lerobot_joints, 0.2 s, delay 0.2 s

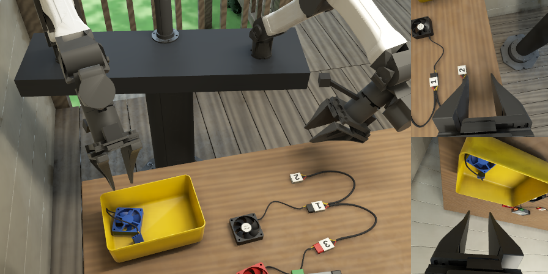R joints 23 50 43 42 89 -5, 623 -64 150, 64 29 -71, -46 89 -5, 34. L joints -25 45 66 83 59 66, 467 357 107, 4 -56 -83, -100 -8 1, 40. Camera 1116 80 808, -68 3 -74, 4 100 0
{"right_j1.pos": 22.8, "right_j2.pos": 50.1, "right_j3.pos": 43.2, "right_j4.pos": 42.2, "right_j5.pos": 88.8, "right_j6.pos": -5.5, "right_grip.pos": 45, "left_j1.pos": -25.3, "left_j2.pos": 45.2, "left_j3.pos": 65.5, "left_j4.pos": 83.2, "left_j5.pos": 58.8, "left_j6.pos": 65.9, "left_grip.pos": 53}

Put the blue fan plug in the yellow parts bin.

{"right_j1.pos": 22.6, "right_j2.pos": 45.4, "right_j3.pos": 45.6, "right_j4.pos": 45.1, "right_j5.pos": 88.6, "right_j6.pos": -5.6, "right_grip.pos": 45, "left_j1.pos": -25.3, "left_j2.pos": 45.2, "left_j3.pos": 65.5, "left_j4.pos": 83.2, "left_j5.pos": 58.8, "left_j6.pos": 65.9, "left_grip.pos": 53}
